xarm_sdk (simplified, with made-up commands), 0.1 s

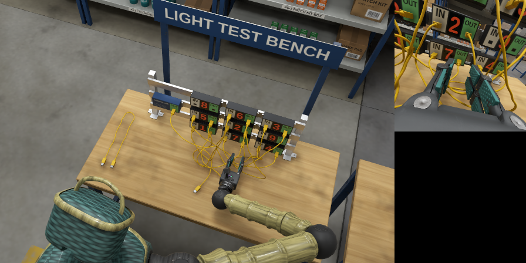R 729 -399 938, 96 -25 -16, -25 -97 0, 36. Base. Camera -191 -264 2591, 54 4 -84, 11 -99 3
arm.set_servo_cartesian([728.6, -398.6, 937.6, -179.6, -80.6, -14.8])
arm.set_gripper_position(273)
base.move(0.0, 0.0, 0.0)

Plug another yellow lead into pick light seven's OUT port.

arm.set_servo_cartesian([670.4, -381.1, 943.1, -181.5, -79.5, -9.0])
base.move(0.1, 0.0, 0.0)
